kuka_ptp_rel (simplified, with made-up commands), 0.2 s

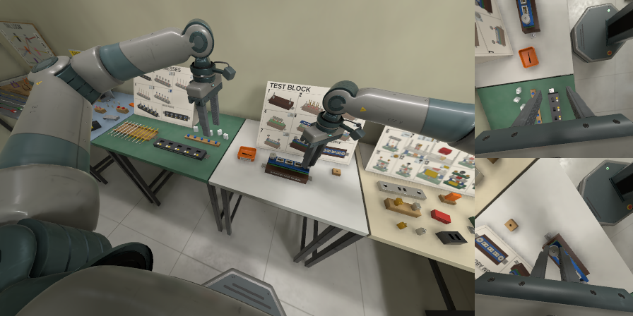R joints 95 26 -94 99 -86 88 30, 601 -87 864, 0 0 -100, -68 73 0, 25. L joints 100 51 -82 112 102 -102 -29, 544 281 978, 0 0 -100, -100 1 0, 63. Torso joints 591. Camera 131 28 1316, 65 24 -73, 35 -94 0

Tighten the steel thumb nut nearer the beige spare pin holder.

R: PTP_REL {A1 0.20, A2 0.09, A3 -0.26, A4 0.26, A5 -0.05, A6 -0.36, A7 4.04}
R: GRIP(13.0)
